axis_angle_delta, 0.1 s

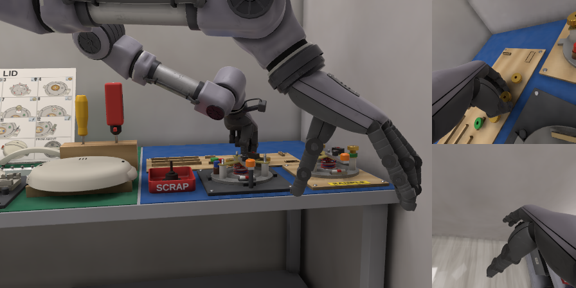R 622 -8 113, 0 0 -100, 100 0 0, 96, tips 15 -12 123, 26 105 124, 5 106 125, -16 106 122, -40 102 103. L 357 601 15, 0 0 -100, -6 -100 0, 22, tips 15 -26 124, 22 -62 125, 5 -62 125, -11 -40 66, -27 -38 59. Base. Camera 627 -523 253, -30 94 -17, 95 30 -1

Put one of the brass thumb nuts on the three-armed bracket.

left position: 0.0 0.0 0.3; gripper: 0.5; thumb: 0.1 -0.8 -0.2; index: 0.0 0.1 -0.1; middle: 0.0 0.4 -0.1; ring: 0.0 0.0 -0.3; little: 0.0 0.0 -0.2
